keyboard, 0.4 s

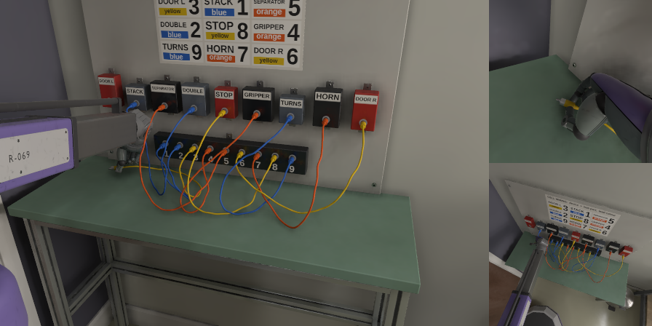R -412 561 1147, -36 93 -13, -19 6 98, 0, tips 17 36 104, 19 59 104, 7 32 73, -8 28 67, -16 30 58. Base. Camera 1367, 0 42 91, 100 1 0

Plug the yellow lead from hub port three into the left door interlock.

> a39 r28 w3 k2 e11 j2 thumb -1 -5 2 index 0 3 2 middle 0 1 -3 ring 0 0 -2 little 0 1 -1
